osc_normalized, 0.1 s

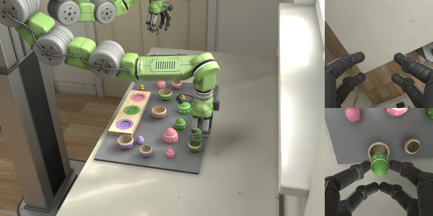R 657 -171 96, 0 0 -100, 5 100 0, 24, tips 18 -18 147, 18 22 147, -18 7 143, -18 -8 143. L 342 513 156, 1 0 -100, -49 -87 0, 43, tips 18 30 147, 18 -29 146, -18 -29 146, -18 29 146. Base. Camera 800 -1234 946, -21 79 -57, 97 23 -3

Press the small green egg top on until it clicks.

[-0.008, -0.001, -0.050, 0.000, 0.000, 0.000, 0.86, 0.000, -0.006, 0.000, 0.000, 0.006, 0.000, 0.000, 0.000, 0.000, 0.000, -0.007, 0.000, 0.000, 0.000, 0.000, 0.000, 0.000, 0.000, 0.30, 0.000, 0.000, 0.000, 0.000, 0.000, 0.000, 0.000, 0.000, 0.000, 0.000, 0.000, 0.000, 0.000, 0.000, 0.000]
